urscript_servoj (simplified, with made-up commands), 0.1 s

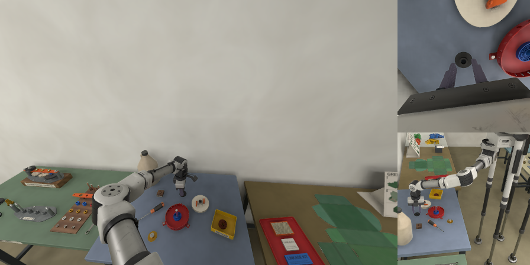R joints -49 87 110 82 -90 -70 61, 801 95 32, 0 0 -100, -100 6 0, 36. Torso joints 669. Base. Camera 260 -1 749, 87 -1 -49, -1 -100 0
servoj([-0.8614, 1.5130, 1.9167, 1.4290, -1.5623, -1.2200, 1.0569])
rq_move(172)
set_torso([0.669])
set_base([0.000, 0.000, 0.0000])

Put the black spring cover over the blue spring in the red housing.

servoj([-0.8556, 1.4911, 1.9255, 1.4123, -1.5470, -1.2085, 1.0611])
